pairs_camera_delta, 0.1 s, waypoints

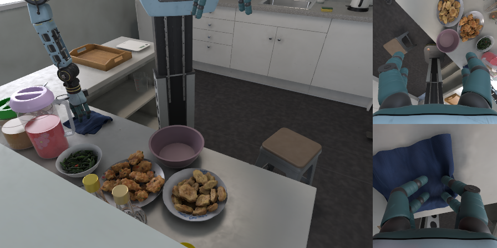R -485 -36 1156, 1 80 60, -69 -43 58, 24, tips 19 -21 131, 19 20 131, -19 21 131, -19 -20 131. L 88 -289 625, 1 80 60, -96 17 -21, 112, tips 19 66 131, 19 -66 131, -19 -66 131, -19 66 131. Camera 678, -1 -80 -60

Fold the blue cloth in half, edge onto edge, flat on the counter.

R: position x=+6 y=-15 z=-14 rotation rx=-0.1 ry=+0.1 rz=+0.1 grip=+11 thumb thumb_x=+0 thumb_y=-6 thumb_z=+0 index index_x=+0 index_y=+6 index_z=+0 middle middle_x=+0 middle_y=+11 middle_z=+0 ring ring_x=+0 ring_y=-6 ring_z=+0 | L: position x=+0 y=+0 z=+0 rotation rx=-0.1 ry=+0.0 rz=+0.0
